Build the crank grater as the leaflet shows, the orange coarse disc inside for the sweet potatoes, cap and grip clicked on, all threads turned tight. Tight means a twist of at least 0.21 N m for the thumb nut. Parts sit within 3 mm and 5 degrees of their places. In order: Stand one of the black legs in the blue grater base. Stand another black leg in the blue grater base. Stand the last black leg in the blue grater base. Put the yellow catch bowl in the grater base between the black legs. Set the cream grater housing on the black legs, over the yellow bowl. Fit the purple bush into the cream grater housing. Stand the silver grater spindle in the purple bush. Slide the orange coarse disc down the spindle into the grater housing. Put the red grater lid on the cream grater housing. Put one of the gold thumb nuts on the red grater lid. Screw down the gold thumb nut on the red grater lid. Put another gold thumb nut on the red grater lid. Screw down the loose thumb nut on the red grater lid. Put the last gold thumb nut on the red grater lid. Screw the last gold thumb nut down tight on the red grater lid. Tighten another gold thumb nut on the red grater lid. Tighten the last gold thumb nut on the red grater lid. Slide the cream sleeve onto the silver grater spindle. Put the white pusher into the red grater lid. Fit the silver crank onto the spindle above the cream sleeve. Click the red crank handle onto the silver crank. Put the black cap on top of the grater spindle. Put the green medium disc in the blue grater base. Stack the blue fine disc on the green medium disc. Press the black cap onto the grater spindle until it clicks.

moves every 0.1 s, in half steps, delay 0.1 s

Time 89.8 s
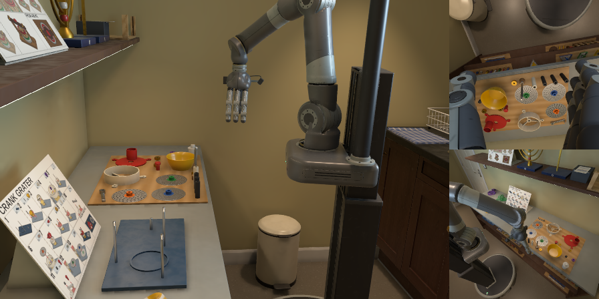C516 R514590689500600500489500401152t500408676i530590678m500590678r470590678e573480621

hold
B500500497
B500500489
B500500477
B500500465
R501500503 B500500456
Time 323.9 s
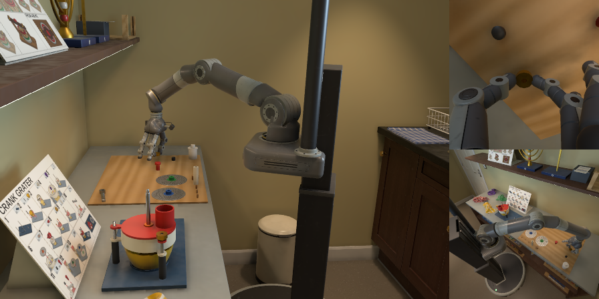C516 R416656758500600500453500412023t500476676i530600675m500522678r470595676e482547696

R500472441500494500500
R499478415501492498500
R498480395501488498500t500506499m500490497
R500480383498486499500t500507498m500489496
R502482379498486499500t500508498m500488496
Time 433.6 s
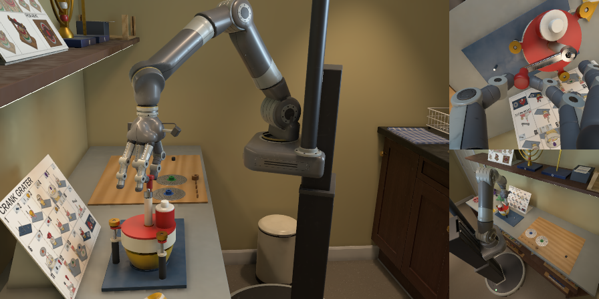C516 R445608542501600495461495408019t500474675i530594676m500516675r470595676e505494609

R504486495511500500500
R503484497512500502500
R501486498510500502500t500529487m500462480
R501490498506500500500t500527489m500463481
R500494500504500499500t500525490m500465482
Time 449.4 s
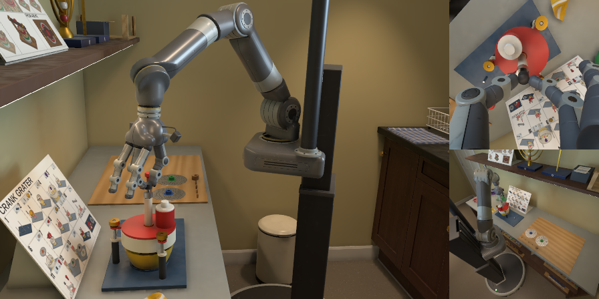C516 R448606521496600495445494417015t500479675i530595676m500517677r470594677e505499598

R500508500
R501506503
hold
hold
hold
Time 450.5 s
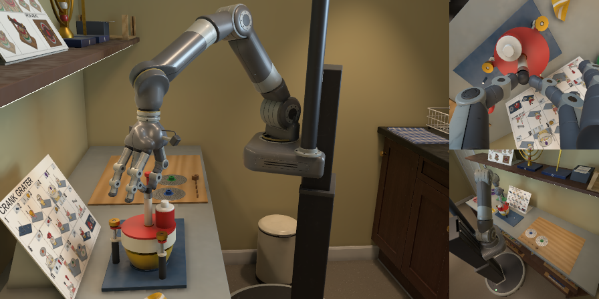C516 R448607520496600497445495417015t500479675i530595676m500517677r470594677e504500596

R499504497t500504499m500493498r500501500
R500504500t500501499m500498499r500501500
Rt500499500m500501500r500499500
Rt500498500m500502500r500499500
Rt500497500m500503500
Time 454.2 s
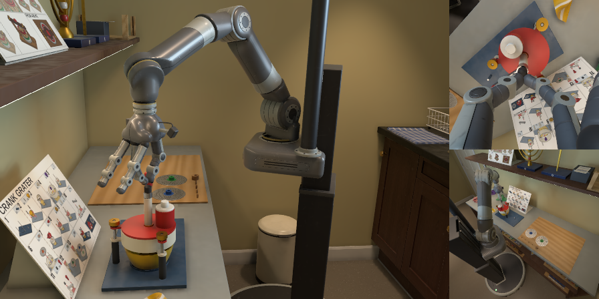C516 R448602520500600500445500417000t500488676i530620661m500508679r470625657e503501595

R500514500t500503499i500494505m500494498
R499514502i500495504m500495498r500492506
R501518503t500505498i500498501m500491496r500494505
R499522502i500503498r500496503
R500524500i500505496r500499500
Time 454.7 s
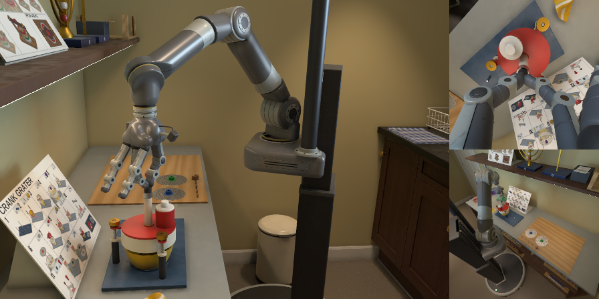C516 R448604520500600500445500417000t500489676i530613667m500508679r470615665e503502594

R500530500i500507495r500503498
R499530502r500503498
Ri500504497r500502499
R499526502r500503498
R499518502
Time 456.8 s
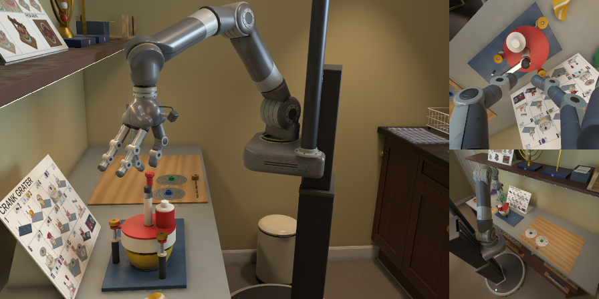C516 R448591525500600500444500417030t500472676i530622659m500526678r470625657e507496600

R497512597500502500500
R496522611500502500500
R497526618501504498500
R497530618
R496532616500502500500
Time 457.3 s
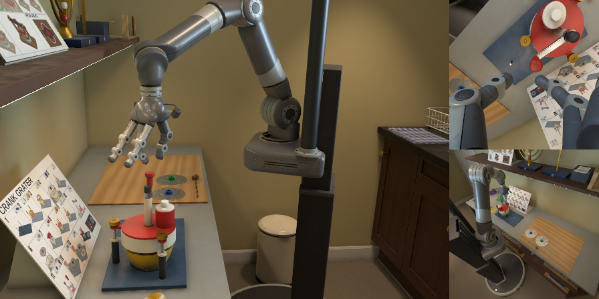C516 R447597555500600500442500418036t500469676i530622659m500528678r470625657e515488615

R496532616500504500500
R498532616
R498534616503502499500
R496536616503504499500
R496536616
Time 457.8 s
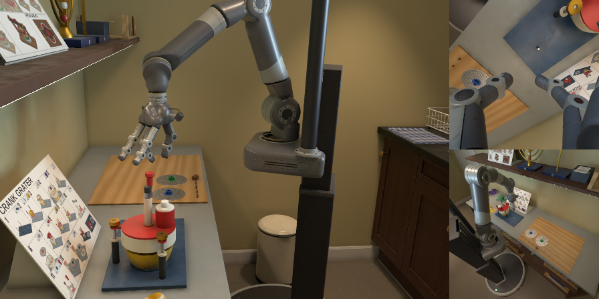C516 R446607588500600500440500420036t500469676i530622659m500528678r470625657e521484625

R496538616500502500500
R497540614500502500500
R497542614502504501500
R497542612
R497542612502502501500
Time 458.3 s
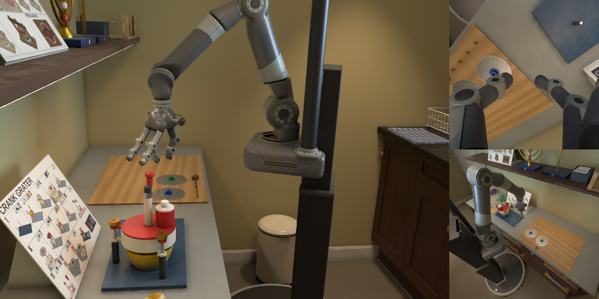C516 R445617617500600499438499421036t500469676i530622659m500528678r470625657e520484631

R497544614502504501500
R496546611
R496548611500502500500e462516529
R497548612500502500500
R497548612502504501500
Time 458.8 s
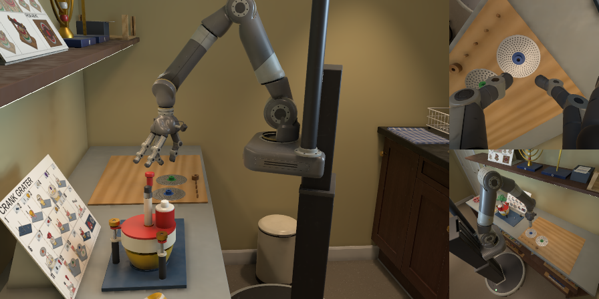C516 R444631651500600499436499423036t500469676i530622659m500528678r470625657e509489641

R498548610
R496548609502502501500
R496550609502502501500
R498552599502504501500
R498554582
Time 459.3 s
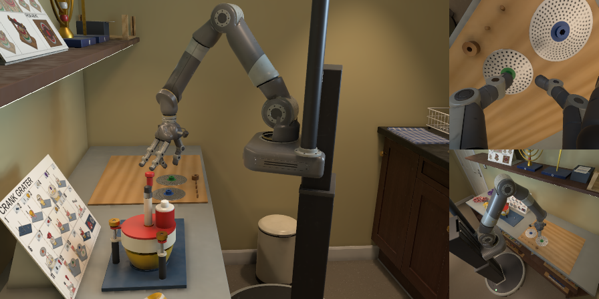C516 R443645681500600500434500425036t500469676i530622659m500528678r470625657e498498657

R498552557
R499544532
R500528511
R499510502
hold
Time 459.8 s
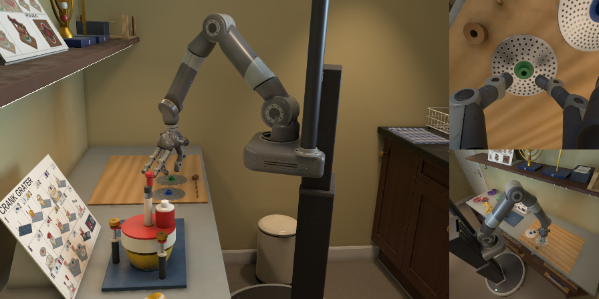C516 R443655690500600500434500425036t500469676i530622659m500528678r470625657e492505664

R500500500
hold
R501502498500504500500
R501506498500508500500
R498512499500516500500
R498520499500524500500
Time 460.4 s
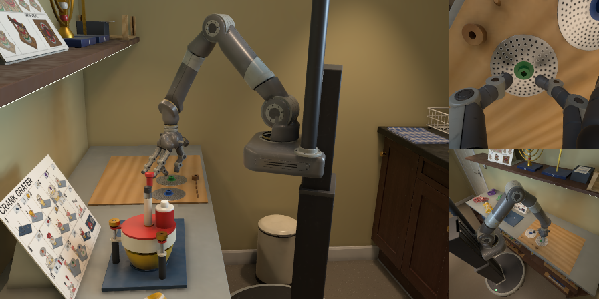C516 R443656690500600500431500427036t500469676i530622659m500528678r470625657e492505664

R500522500500524500500
R500522500500518500500
R500518500500508500500
R500514500
hold
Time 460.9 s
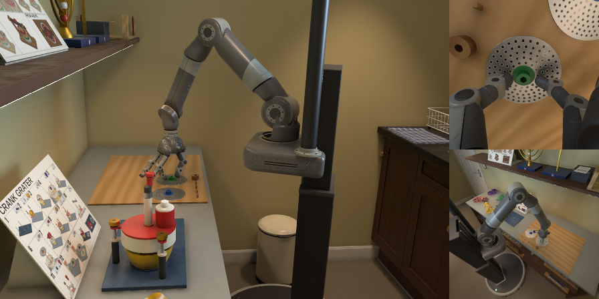C516 R443662690500600500420500440036t500469676i530622659m500528678r470625657e488509664

hold
Rt500504500i500503497m500496500
R501504498t500512500m500489500
Rt500503499i500502498m500495499r500499501
Rt500507498i500499500m500490497r500496503
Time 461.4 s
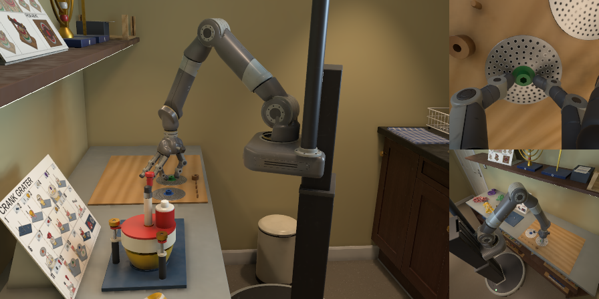C516 R443662690500600500420500440023t500475676i530621660m500521678r470625657e487509663

Rt500511497i500495504m500486495r500492507
Ri500493505r500493506
Rt500508498i500495504r500492506
R501496498i500497502m500489497r500492506
R501490498i500499500m500489496r500492505
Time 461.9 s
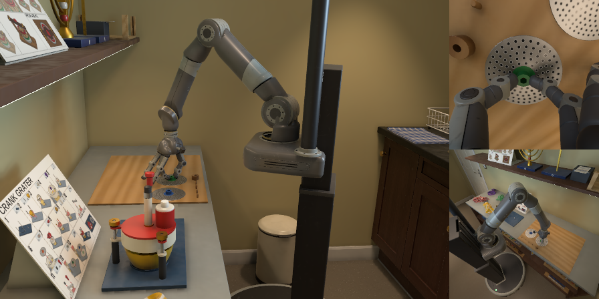C516 R443662690500600500420501440016t500478675i530610669m500518677r470613666e487509663

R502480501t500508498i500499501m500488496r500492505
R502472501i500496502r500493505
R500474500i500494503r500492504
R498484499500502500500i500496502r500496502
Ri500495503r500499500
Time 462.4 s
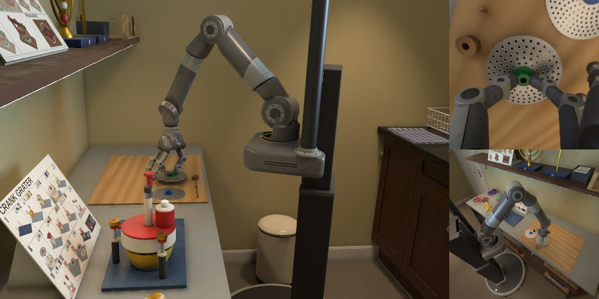C516 R443656690500600500420500441016t500478675i530603672m500518677r470601674e491505662

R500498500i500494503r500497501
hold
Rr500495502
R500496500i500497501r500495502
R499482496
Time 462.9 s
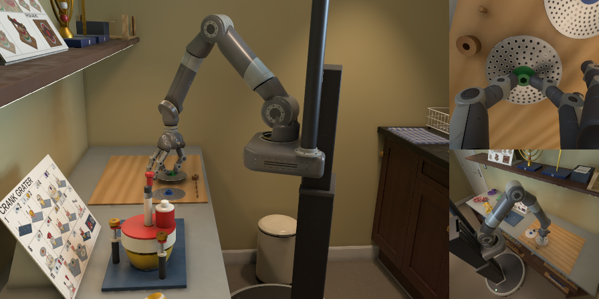C516 R443656690500600500419500441016t500478675i530597676m500518677r470597675e491505662

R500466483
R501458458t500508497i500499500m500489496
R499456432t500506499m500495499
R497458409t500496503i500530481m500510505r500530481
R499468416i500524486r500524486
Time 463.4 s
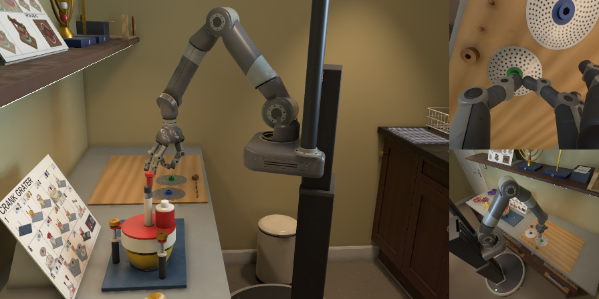C516 R442645675500600500419500441000t500485674i530602673m500508675r470602673e497497652

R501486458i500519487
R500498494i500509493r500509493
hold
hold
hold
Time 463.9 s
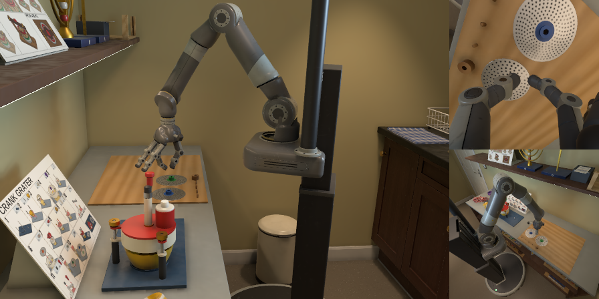C516 R442643670500600500419500441012t500481676i530624657m500516678r470624658e499496649

R500506517t500494500m500506500
R501512537t500488500m500512500
R502520558
R502524571500498500500
R501528566
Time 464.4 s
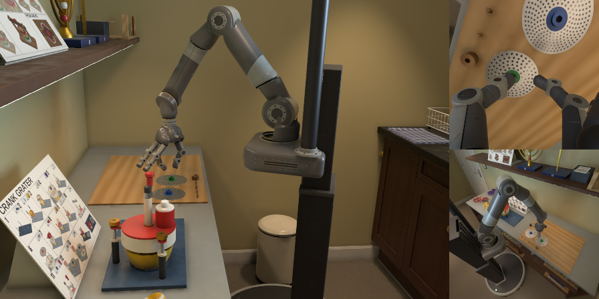C516 R443647682500600500420500440033t500471676i530625657m500527678r470624657e496499656

R500530553
R500532530
R502532511
R501520503
hold
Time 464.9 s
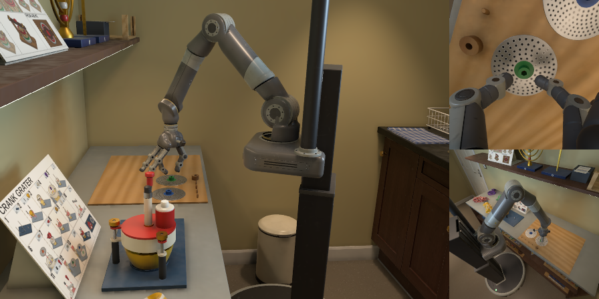C516 R443655689500600500420500440035t500470676i530625657m500528678r470624657e492505662

R500498500499498502500
hold
R500500500500500500500
hold
R500502500
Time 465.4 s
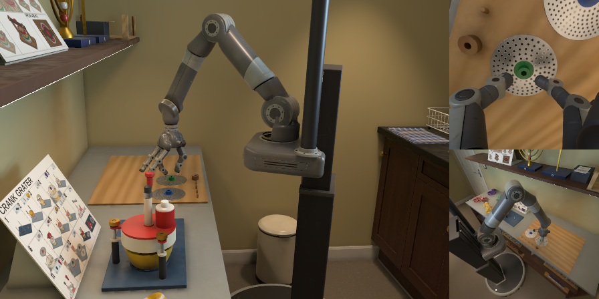C516 R443655689500600500420500440035t500470676i530625657m500528678r470624657e492504662

R500510500
R500522500
R500530500
R500530500
R500520500
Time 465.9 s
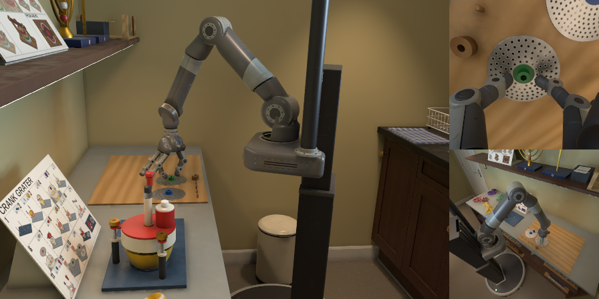C516 R443661689500600500420500440035t500470676i530625657m500528678r470624657e488508664

R500510500
R500506500t500504500m500496500
Rt500511500m500489500
Rt500504499i500499501m500495499r500499501
Rt500508498i500495504m500490497r500494505
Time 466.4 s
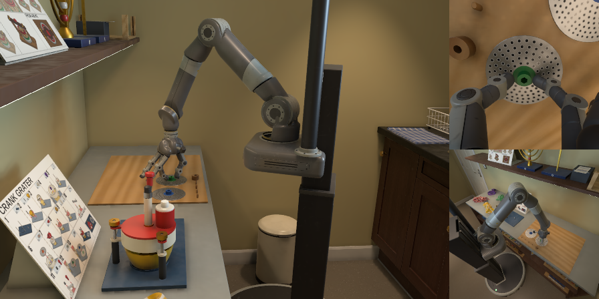C516 R443662690500600500420500440024t500474676i530625657m500521678r470624657e488509664

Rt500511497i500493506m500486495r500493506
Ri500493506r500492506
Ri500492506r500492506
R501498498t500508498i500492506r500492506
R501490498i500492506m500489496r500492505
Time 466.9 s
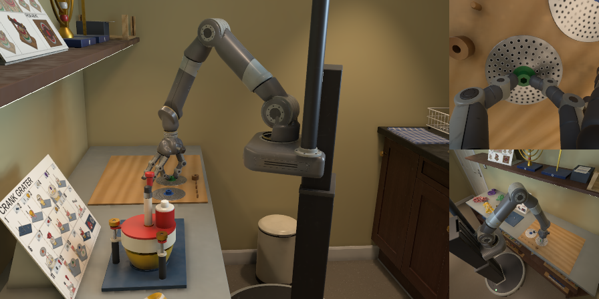C516 R443662689500600500420500440016t500478675i530614665m500518677r470614666e488509664

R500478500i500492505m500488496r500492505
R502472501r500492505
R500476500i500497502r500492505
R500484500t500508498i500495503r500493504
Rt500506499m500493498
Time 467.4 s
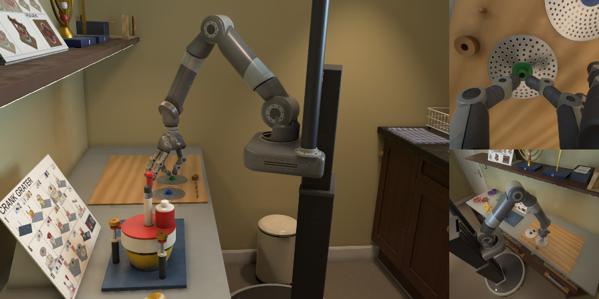C516 R443656689500600500420500440000t500484673i530605672m500508673r470601674e491505663

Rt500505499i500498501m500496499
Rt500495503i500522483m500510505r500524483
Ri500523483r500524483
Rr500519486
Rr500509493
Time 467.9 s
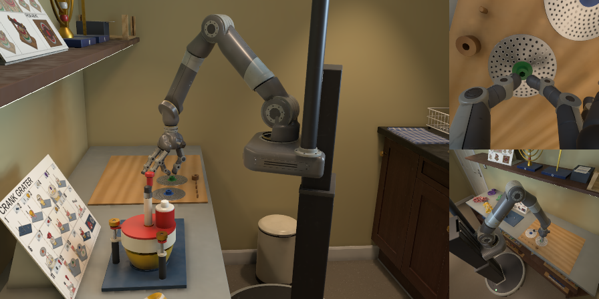C516 R443656689500600500420500440010t500482676i530623658m500516678r470621660e491505663

R500498500t500493500m500507500r500504497
R500494500t500488500m500512500
R500486500
R500480500
R500478500
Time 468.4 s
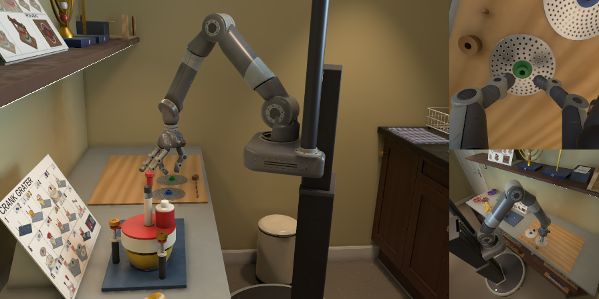C516 R443654689500600500420500440033t500471676i530624657m500527678r470625657e493504662

R500482500
R500488500
hold
hold
hold
R502508501
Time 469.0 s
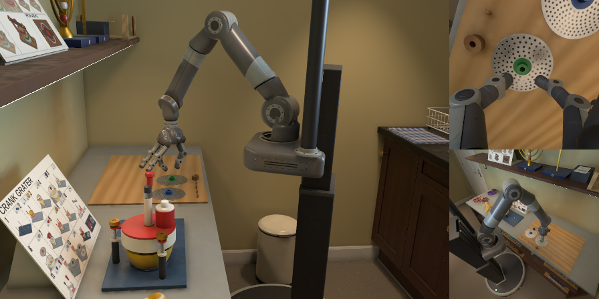C516 R443651689500600500420500440035t500470676i530624657m500528678r470625657e494502661

R504518501
R503522503
R503518503
R502508501500502500500
hold
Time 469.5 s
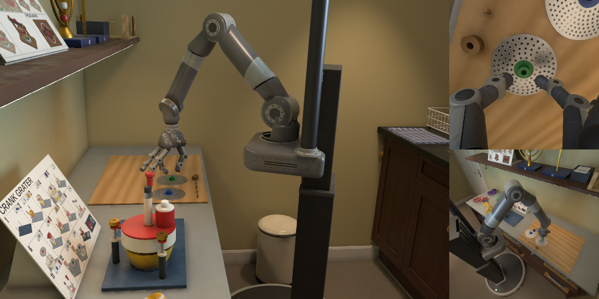C516 R444655690500600500420500440035t500470676i530624657m500528678r470625657e492504663

hold
R500512500
R500522500
R500528500
R500530500
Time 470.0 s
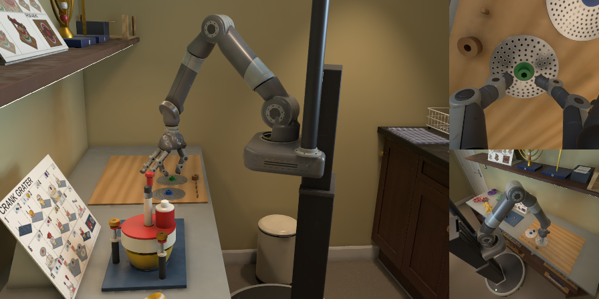C516 R444658690500600500420500440035t500470676i530624657m500528678r470625657e491506663

R500522500
R498512499
hold
hold
R500504500
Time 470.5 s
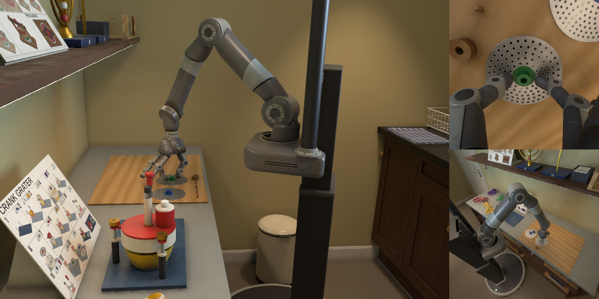C516 R443662690500600500420500440035t500469676i530624657m500528678r470625657e488509664

Rt500508500m500492500
Rt500502500m500498500
Rt500506499i500496503m500492498r500496503
Rt500510497i500493506m500487496r500493506
Rt500511497i500492506m500486496r500493506
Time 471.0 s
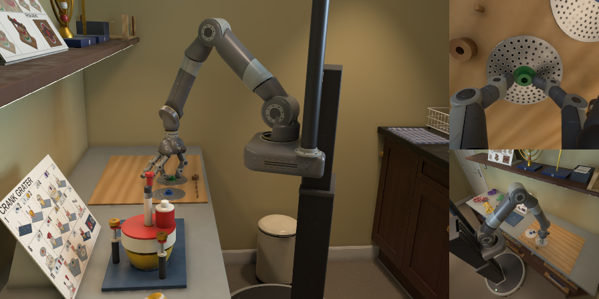C516 R444662690500600500420501440022t500474675i530621660m500520676r470621660e488509664

Rt500509498i500492506r500492506
Rt500507498i500492506m500491497r500492506
Rt500507498i500492505m500490497r500492506
R500500500500498500500i500492505r500492505
R500494500i500492505r500492505
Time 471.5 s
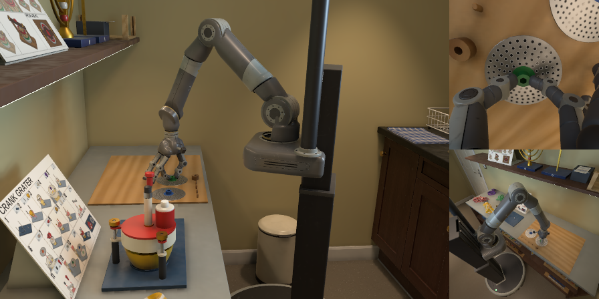C516 R443662690500600500420500440016t500478674i530608669m500517676r470609669e488509664

R500484500t500507498i500492505r500493504
R502474501t500508498i500492505r500492504
R500472500i500491504m500489496
R500480500500502500500r500495503
R500488500i500496502r500495502
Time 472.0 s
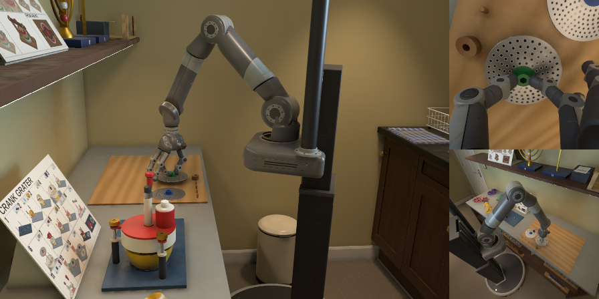C516 R443657690500600500420500440016t500478675i530596676m500517676r470599675e491505663

hold
hold
hold
R500484494
R500466483
R499454457
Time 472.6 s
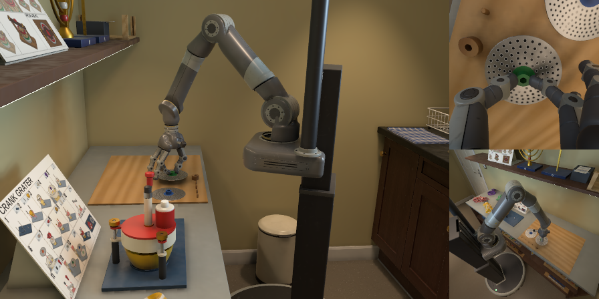C516 R443654689500600500420500440016t500478675i530595676m500517676r470595676e493503661

R499454432
R497456409
R498460395
R498462389
R499464387
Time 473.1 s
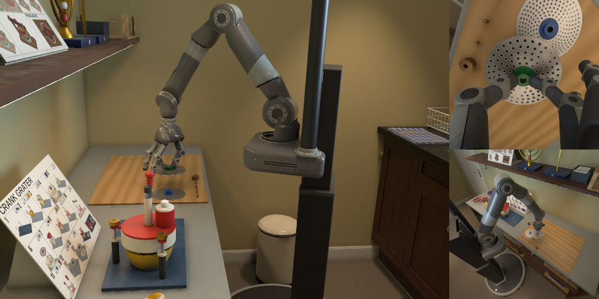C516 R443643669500600500420500440016t500478675i530595677m500517676r470595676e500495649

R498466389
R499468387498502499500
R497472386
R497474386
R495476385
